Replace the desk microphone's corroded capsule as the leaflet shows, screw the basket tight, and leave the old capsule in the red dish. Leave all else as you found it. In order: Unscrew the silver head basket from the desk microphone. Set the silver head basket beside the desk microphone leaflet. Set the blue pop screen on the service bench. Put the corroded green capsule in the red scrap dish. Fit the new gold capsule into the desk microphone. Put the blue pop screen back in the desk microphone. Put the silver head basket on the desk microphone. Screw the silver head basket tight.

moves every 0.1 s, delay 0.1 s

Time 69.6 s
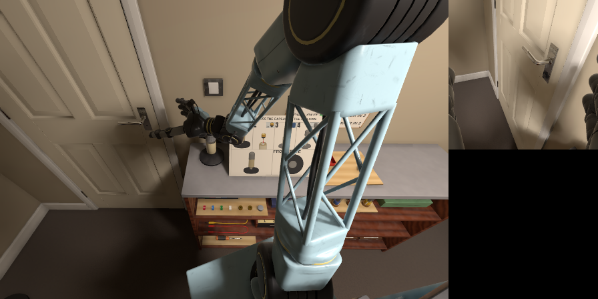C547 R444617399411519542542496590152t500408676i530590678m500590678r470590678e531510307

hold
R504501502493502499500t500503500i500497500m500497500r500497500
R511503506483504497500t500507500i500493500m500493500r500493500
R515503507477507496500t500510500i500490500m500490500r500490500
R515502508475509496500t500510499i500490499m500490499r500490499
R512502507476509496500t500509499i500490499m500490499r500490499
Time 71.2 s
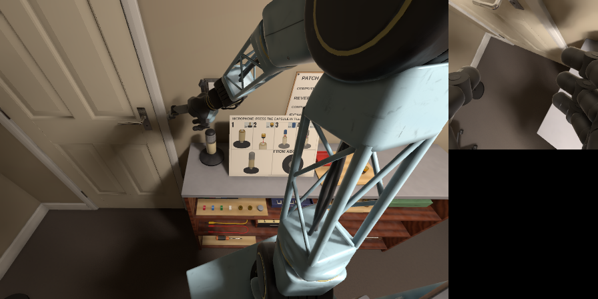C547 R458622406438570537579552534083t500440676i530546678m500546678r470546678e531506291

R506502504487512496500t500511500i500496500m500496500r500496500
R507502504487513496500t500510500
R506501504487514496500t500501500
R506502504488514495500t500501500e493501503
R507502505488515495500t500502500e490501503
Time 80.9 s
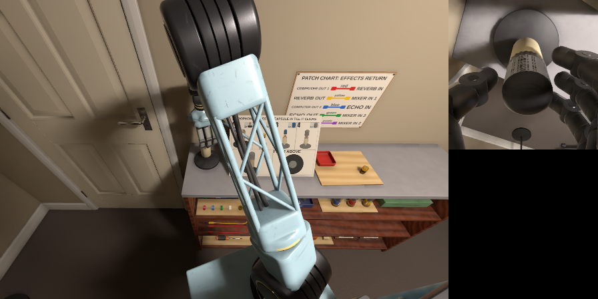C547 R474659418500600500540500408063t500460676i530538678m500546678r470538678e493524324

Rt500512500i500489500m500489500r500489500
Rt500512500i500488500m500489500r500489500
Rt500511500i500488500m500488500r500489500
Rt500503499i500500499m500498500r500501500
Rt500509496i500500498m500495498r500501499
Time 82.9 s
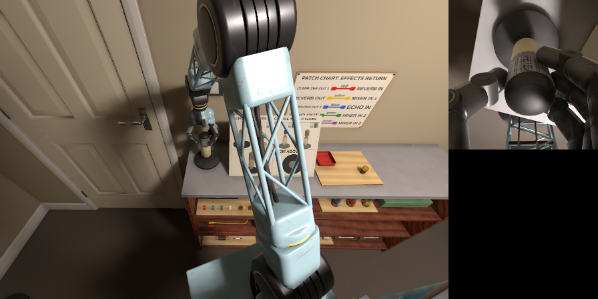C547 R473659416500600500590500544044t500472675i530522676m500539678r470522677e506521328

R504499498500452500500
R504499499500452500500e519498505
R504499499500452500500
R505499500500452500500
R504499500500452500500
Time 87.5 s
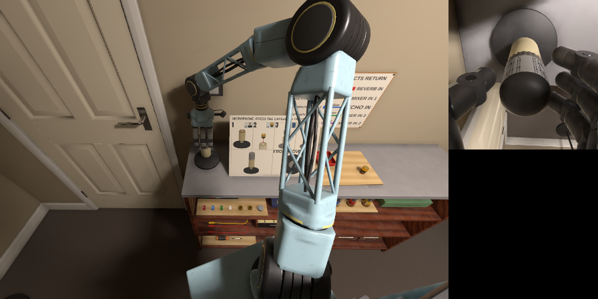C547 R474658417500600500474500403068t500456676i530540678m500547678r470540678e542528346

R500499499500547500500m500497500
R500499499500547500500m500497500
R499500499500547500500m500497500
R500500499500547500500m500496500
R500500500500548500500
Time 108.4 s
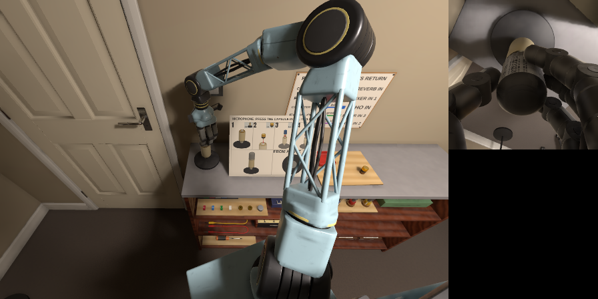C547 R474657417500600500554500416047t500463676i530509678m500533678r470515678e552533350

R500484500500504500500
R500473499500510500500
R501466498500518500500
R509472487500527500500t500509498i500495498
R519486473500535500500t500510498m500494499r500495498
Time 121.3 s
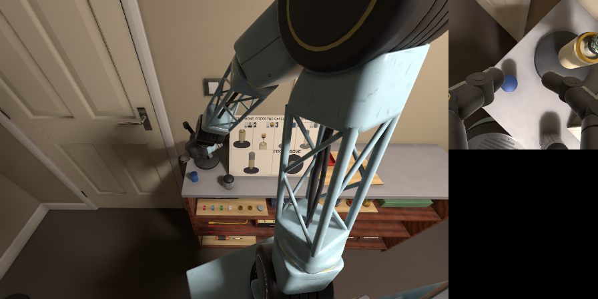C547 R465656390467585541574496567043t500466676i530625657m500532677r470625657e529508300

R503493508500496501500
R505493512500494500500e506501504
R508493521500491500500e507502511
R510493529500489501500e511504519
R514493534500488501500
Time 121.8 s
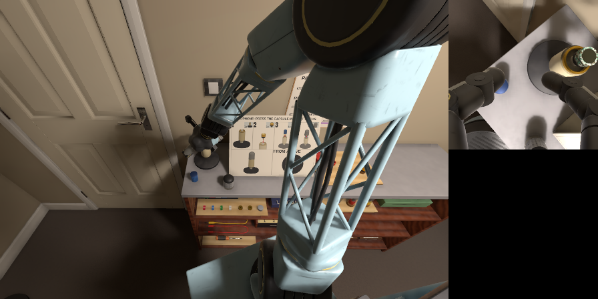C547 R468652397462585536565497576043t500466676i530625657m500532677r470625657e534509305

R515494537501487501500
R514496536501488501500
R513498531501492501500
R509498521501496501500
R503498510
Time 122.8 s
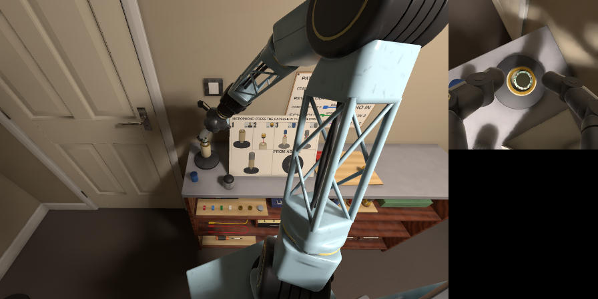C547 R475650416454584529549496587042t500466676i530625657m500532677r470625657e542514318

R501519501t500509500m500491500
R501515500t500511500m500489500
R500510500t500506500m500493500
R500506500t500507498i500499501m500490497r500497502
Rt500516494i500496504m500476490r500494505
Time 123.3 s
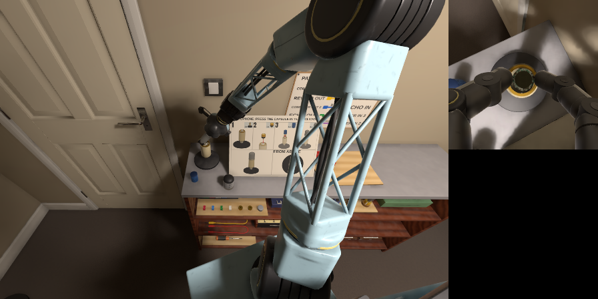C547 R475657416454584529549497587023t500476676i530625657m500522678r470625657e544516324

Rt500526488i500492507m500462480r500493506
Rt500527487i500491507m500460478r500492506
Rt500528487i500492506m500459478r500492506
Ri500492506r500492506
Ri500492505r500492505
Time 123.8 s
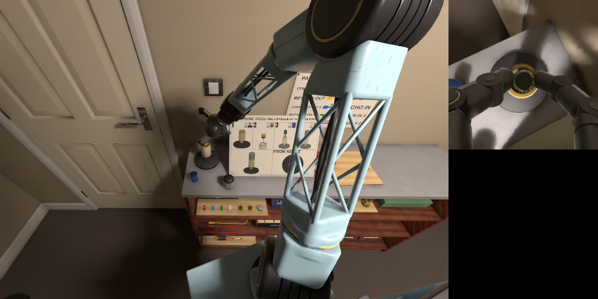C547 R475658416454584529549497587019t500478674i530614666m500520677r470614665e545516324

Ri500492505r500492505
Ri500493504r500492505
Ri500493504r500492505
R500499500i500493504r500492505
R500497500
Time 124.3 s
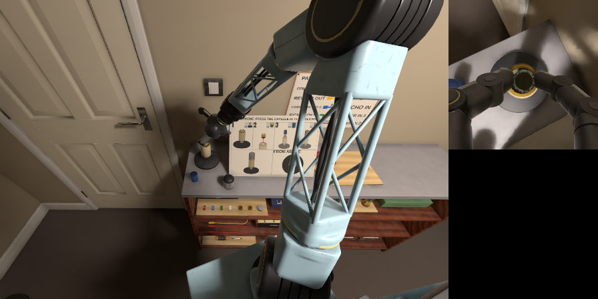C547 R475658416454584529549497587018t500478674i530603673m500520677r470602673e545516324

R500494500i500496502r500496502
R501493500
R500488499
R499482497i500498501r500499500
R496478487499502500500
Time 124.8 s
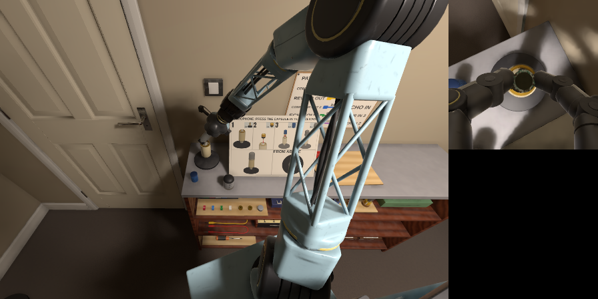C547 R475653416454584529549497587018t500479674i530598675m500520677r470597676e542514319

R493477476
R490478464499503499500i500498500r500498500
R489480456498504499500
R494483451498504499500
R504486452498504499500
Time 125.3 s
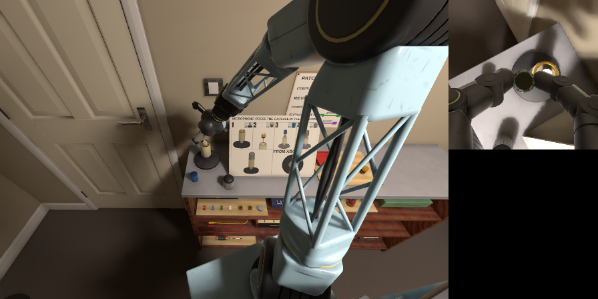C547 R471642399456585530554498584018t500479674i530595676m500520677r470594676e534507295

R523491460498505499500
R539496470497505499500
R549501482497505499500
R554504490497505499500
R555505495498506498500
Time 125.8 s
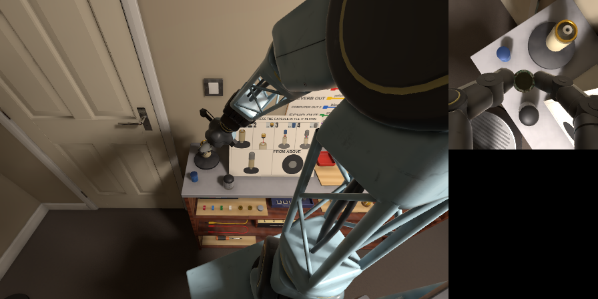C547 R487639383460586532562499579018t500479674i530595676m500520677r470594676e529505273

R555506498498506498500
R555507499498506498500
R556507500497507498500
R556506500497508498500
R555506500498508498500
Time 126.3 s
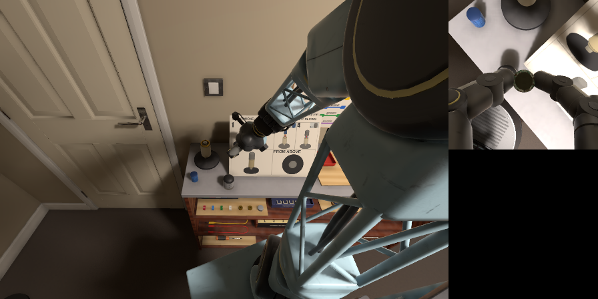C547 R516642381466588533570501571018t500479674i530595676m500520677r470594676e531505272

R555507500498508497500
R556507500498508497500
R556507500498508498500
R556507500498509498500
R556507500498509498500
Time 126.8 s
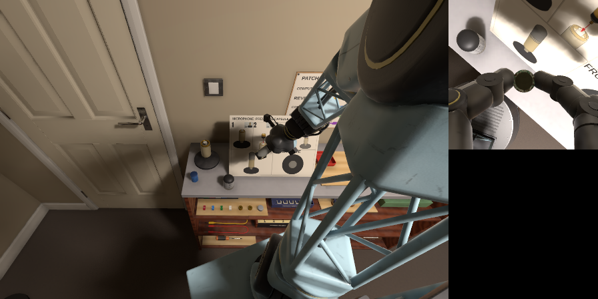C547 R544646381473590534580501560018t500479674i530595676m500520677r470594676e535505278

R555506499499509497500
R555506500499509497500
R555506499499508498500
R555507500499507498500
R555507500499506498500
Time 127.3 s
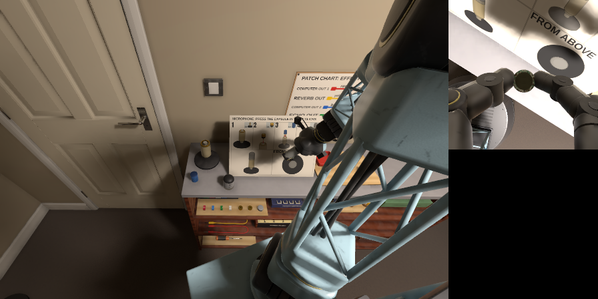C547 R573649381480591536588500548018t500479674i530595676m500520677r470594676e543506285

R555507499499506498500
R555506499500505499500e526505515
R554507500500504499500
R557508501500505499500
R556511506500505499500
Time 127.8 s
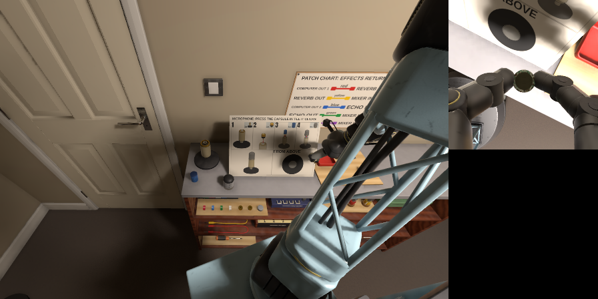C547 R601652381485592537592500540018t500479674i530595676m500520677r470594676e558509295

R550514512500504498500
R546518519500503498500
R541522525500504499500
R534525532500504499500
R526526536500503499500
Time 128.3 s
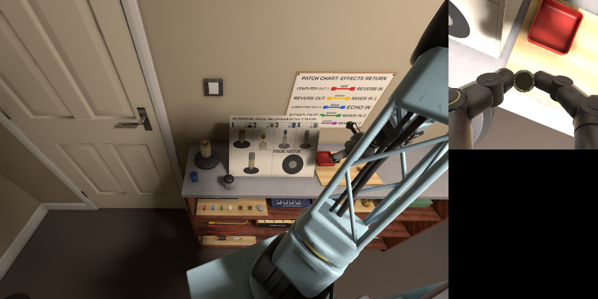C547 R627663391488592537595499533018t500479674i530595676m500520677r470594676e575517310

R517526538500503499500
R510525536501503499500
R505520530501502498500
R502515523
R500507514501501499500
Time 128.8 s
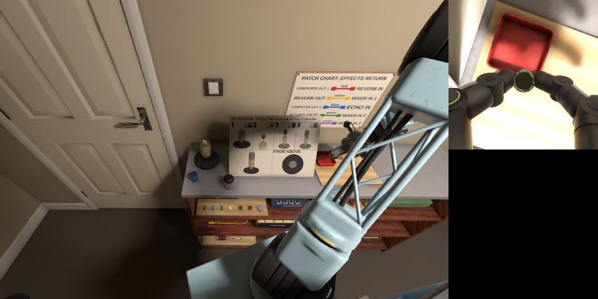C547 R633674407490592537595498530018t500479674i530595676m500520677r470594676e584527324

R499502505
hold
hold
R494502504500497500500
R488505507500494500500
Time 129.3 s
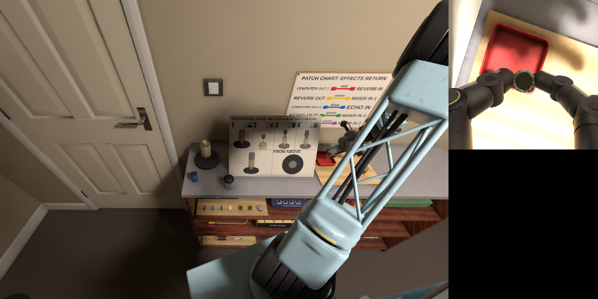C547 R633676409490592538596498529018t500479674i530595676m500520677r470594676e585528325

R489514507500493500500
R494521504500494500500
R499522501500496500500
R500517500
R499511499
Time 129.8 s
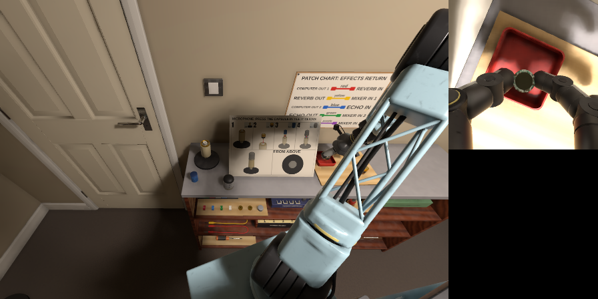C547 R629684412487592537592498539018t500479674i530595676m500520677r470594676e590532329

R499507500
R500503500
hold
hold
Rt500514495m500478491
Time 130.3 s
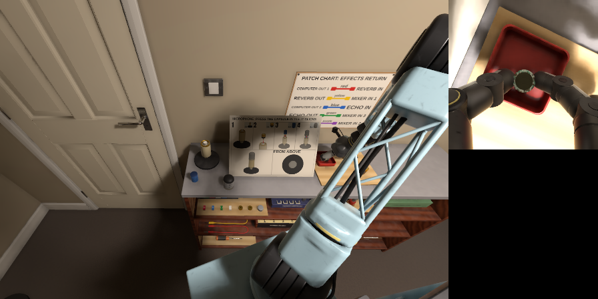C547 R629686412487592537592498539018t500479674i530595676m500520677r470594676e591533329

R500502500t500500501m500499500
R500501500t500499500m500500501
Rm500500499
Rt500499499m500500499
Ri500502499r500502499
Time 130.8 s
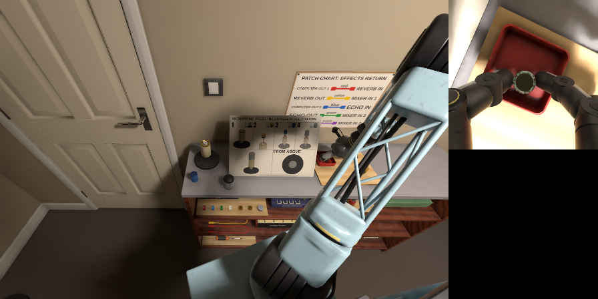C547 R629686411487592537592498539023t500477675i530595676m500522677r470594676e591533329

Rt500496500i500504498m500503500r500504498
Rt500496500
R500498500t500498500
R500491500t500495501i500512493m500505501r500514493
R501484499t500494501i500519489m500506501r500518490
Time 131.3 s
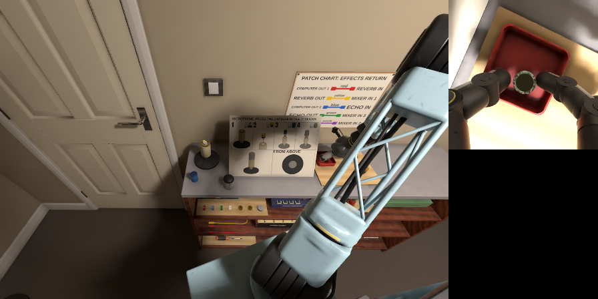C547 R629686411487592537592498538029t500473675i530599674m500525677r470598674e590532328

R507479496501502500500t500494501r500516490
R515480492502505500500i500512492r500514490
R527486486503510500500i500509493r500510492
R535493482504513500500i500507494r500508494
R539499480505515500500t500499500m500501500
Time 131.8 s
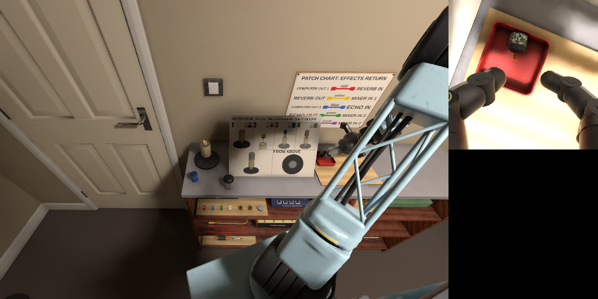C547 R638677407491591541596496529040t500467676i530622660m500531678r470621660e590529322

R539501480506516500500r500502498
R539502480507516500500i500503497e523503476
R539503480507515500500e525505475
R536503482506513501500e523506477
R531502485505510501500e520506481
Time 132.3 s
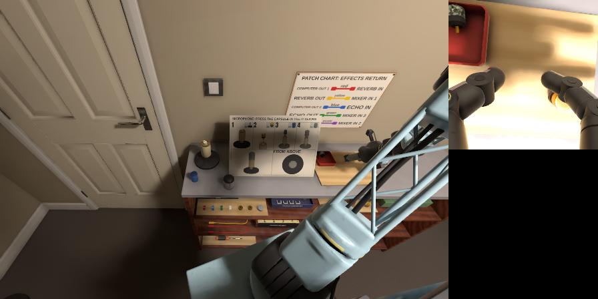C547 R658678398503586551600496501042t500467676i530622660m500531678r470624657e600530311

R526501487504508500500i500504496e516505485
R520501489503505500500e512504489
R510501495502503500500e507503493
Ri500504496e503501497
hold
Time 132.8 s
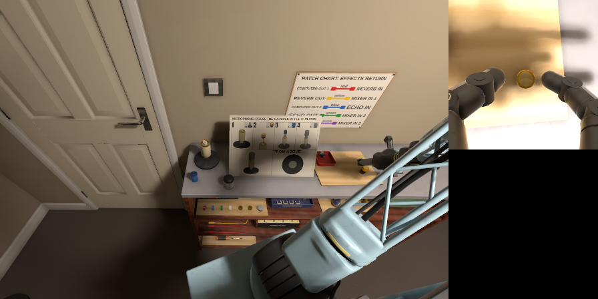C547 R669678393508583555599497490042t500467676i530622660m500532678r470624657e605532306

hold
R503509500t500501500i500503497m500499500
R504517500t500505500m500495500
R504519501t500508500m500492500
R501515501t500511500m500489500
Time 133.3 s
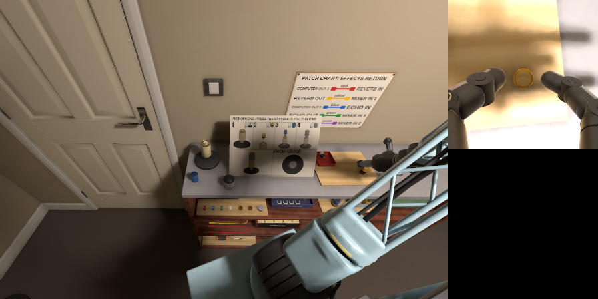C547 R670684393508583555599497490034t500470676i530621660m500528678r470624657e610536306

R500510500t500501500m500499500
R500506499t500508498i500502498m500488497r500498502
R500502500t500518493i500499501m500473489r500495504
Rt500528488i500496503m500459479r500493506
Rt500529487i500493505m500460478r500492506
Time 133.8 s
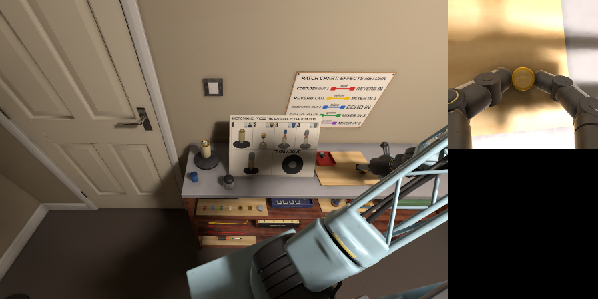C547 R670687393508583555599497490020t500477675i530619662m500519677r470621659e612538306

Ri500492506m500460478r500492506
R500499500i500492506r500492506
R500496500t500527488i500492505r500492505
R500492500i500494504m500461479r500492505
R500488500i500496503r500492505
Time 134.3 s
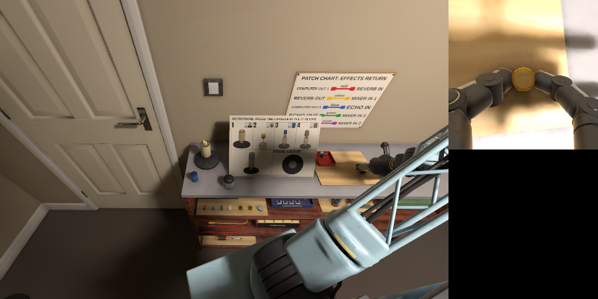C547 R670686393508583555599497490019t500478675i530607670m500519677r470609668e611537306

R498485500500499500500t500526488i500495503r500492505
R490483499i500498501r500492504
R479481498499498500500i500501499m500462480r500491504
R466481497499496500500i500499500
R458482497499495500500
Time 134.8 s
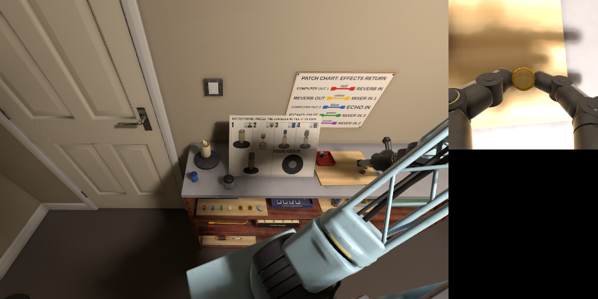C547 R664677392507583555600496492019t500478675i530605672m500519677r470597675e602529305

R452484495498495500500i500496502
R449485495498494500500i500496502r500499501
R447486496498493500500
R447487496498493500500i500496502
R447487496498493500500
